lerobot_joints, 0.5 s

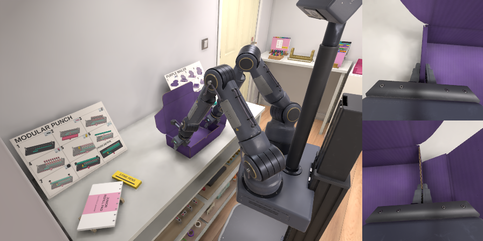R joints -44 50 -47 123 -23 -8 45, 482 -183 853, 50 -9 -86, -18 -98 0, 2. L joints -35 51 -28 108 -30 2 35, 537 80 848, 48 -8 -87, -20 -98 -1, 13. Torso joints 510. Base. Camera -8 797 1594, 49 -69 -54, -84 -54 -6
{"right_j1.pos": -43.7, "right_j2.pos": 49.6, "right_j3.pos": -46.7, "right_j4.pos": 122.6, "right_j5.pos": -22.9, "right_j6.pos": -7.5, "right_j7.pos": 45.1, "right_grip.pos": 2, "left_j1.pos": -35.5, "left_j2.pos": 51.0, "left_j3.pos": -28.2, "left_j4.pos": 108.0, "left_j5.pos": -30.3, "left_j6.pos": 1.5, "left_j7.pos": 34.9, "left_grip.pos": 12, "t1.pos": 509.9, "forward.pos": 0.0, "left.pos": 0.0, "turn_left.pos": 0.0}

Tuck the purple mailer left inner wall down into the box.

{"right_j1.pos": -43.4, "right_j2.pos": 49.9, "right_j3.pos": -46.6, "right_j4.pos": 122.6, "right_j5.pos": -23.1, "right_j6.pos": -8.0, "right_j7.pos": 44.9, "right_grip.pos": 0, "left_j1.pos": -35.0, "left_j2.pos": 51.2, "left_j3.pos": -27.8, "left_j4.pos": 107.7, "left_j5.pos": -30.4, "left_j6.pos": 1.8, "left_j7.pos": 34.8, "left_grip.pos": 9, "t1.pos": 509.7, "forward.pos": 0.0, "left.pos": 0.0, "turn_left.pos": 0.0}
